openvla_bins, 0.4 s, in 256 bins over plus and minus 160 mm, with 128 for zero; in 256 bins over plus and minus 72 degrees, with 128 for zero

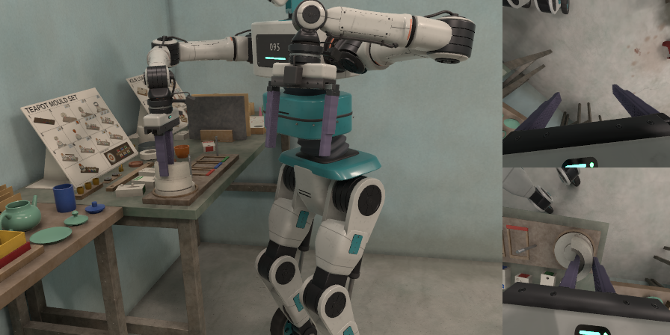R -237 7 1430, 5 96 29, -27 29 -92, 30. L 93 -44 1044, -8 99 13, 74 15 -65, 128. Base. Camera 496, -6 -96 -29

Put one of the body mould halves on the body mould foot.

128 130 130 128 128 128 89 128 128 128 128 128 128 255 128 128 128
